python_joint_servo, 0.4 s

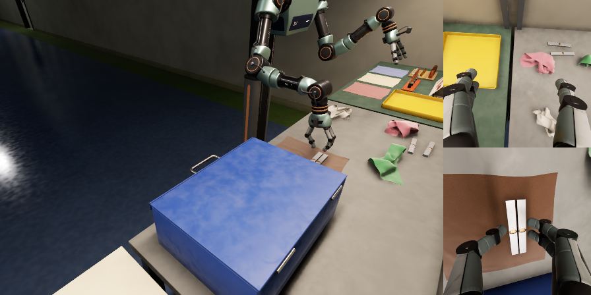R joints 10 32 80 32 -80 -5, 509 -451 886, 20 0 -98, 98 0 20, 34, tips 0 -26 146, 12 25 146, -12 25 146. L joints 23 -5 115 -5 -105 88, 586 217 1132, 54 0 -84, 0 -100 0, 126, tips 0 75 145, 12 -74 147, -12 -74 147. Torso joints 848. Base. Camera 811 -1410 1458, -56 63 -54, 75 66 0
right.servo_j([0.168, 0.556, 1.405, 0.565, -1.391, -0.090])
right.gripper.move(0.034)
right.move_thumb(0.000, -0.026, 0.146)
right.move_index(0.012, 0.025, 0.146)
right.move_middle(-0.012, 0.025, 0.146)
left.servo_j([0.403, -0.090, 2.005, -0.093, -1.831, 1.534])
left.gripper.move(0.126)
left.move_thumb(0.000, 0.075, 0.145)
left.move_index(0.012, -0.074, 0.147)
left.move_middle(-0.012, -0.074, 0.147)
torso.move(0.848)
base.move(0.000, 0.000, 0.000)

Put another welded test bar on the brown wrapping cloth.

right.servo_j([0.190, 0.540, 1.412, 0.544, -1.447, -0.080])
right.move_index(0.012, 0.024, 0.146)
right.move_middle(-0.012, 0.026, 0.146)
left.servo_j([0.403, -0.089, 2.007, -0.091, -1.831, 1.535])
